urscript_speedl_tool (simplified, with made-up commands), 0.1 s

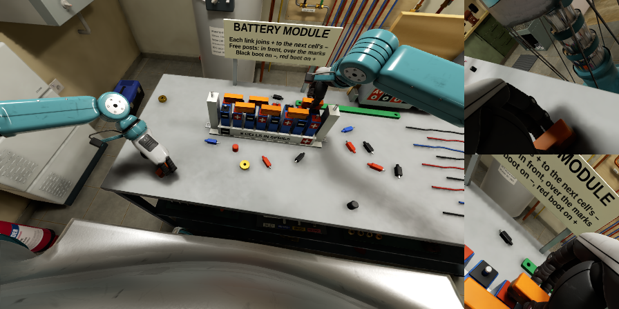R 246 388 421, -1 100 -1, 17 2 99, 14, tips 15 31 124, 23 60 125, 6 60 126. L -218 520 261, 0 100 0, -85 0 53, 19, tips 15 -28 124, 24 -61 125, 7 -62 125. Base. Camera 540, 0 86 51, 100 0 0

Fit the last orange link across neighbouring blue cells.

right: speedl(in_tool([-0.004, 0.001, 0.041, 0.00, 0.00, 0.00]), a=5)
right: rq_move(255)
right: set_thumb([0.000, 0.000, 0.000])
right: set_index([0.000, 0.000, 0.000])
right: set_middle([0.000, 0.000, 0.000])
left: speedl(in_tool([-0.002, -0.003, -0.040, 0.00, 0.00, 0.00]), a=5)
left: rq_move(250)
left: set_thumb([0.009, -0.097, -0.030])
left: set_index([0.000, 0.039, -0.009])
left: set_middle([-0.009, 0.042, -0.017])
set_base([0.000, 0.000, 0.00])
